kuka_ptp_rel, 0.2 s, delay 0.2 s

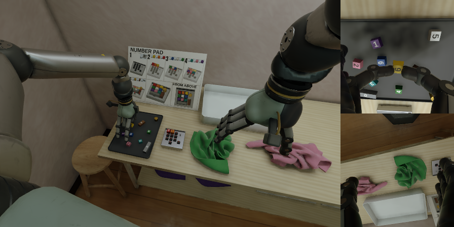R joints 134 26 -103 122 -74 37 97, 396 -75 1130, 0 0 -100, 0 100 0, 126, tips 0 -75 145, 23 74 147, 0 74 147, -23 74 147. L joints 99 53 -121 92 -69 7 -49, 516 381 844, -6 0 -100, 100 5 -6, 10, tips 0 15 129, 23 -83 143, 0 -12 131, -23 -89 139. Torso joints 730. Base. Camera 129 31 1456, 63 24 -74, 35 -93 0

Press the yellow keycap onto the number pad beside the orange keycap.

R: PTP_REL {A1 -0.21, A2 -0.07, A3 -0.02, A4 0.21, A5 0.16, A6 -0.31, A7 0.29}
L: PTP_REL {A1 -0.94, A2 -7.15, A3 2.02, A4 -0.64, A5 -0.09, A6 0.61, A7 7.99}
L: GRIP(0.0)
SET_torso({t1 2.3})
